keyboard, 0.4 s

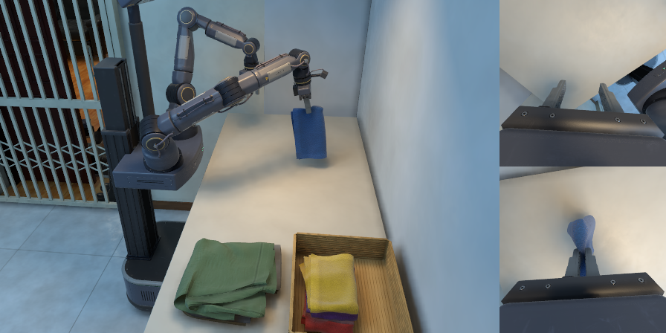R 234 702 1601, 23 97 5, -11 8 -99, 9. L -1 742 1885, 0 100 0, -78 0 -63, 60. Base. Camera 973, -1 52 85, 100 1 0

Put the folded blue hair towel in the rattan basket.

R> d42 w4 i2 e1 l3 x3
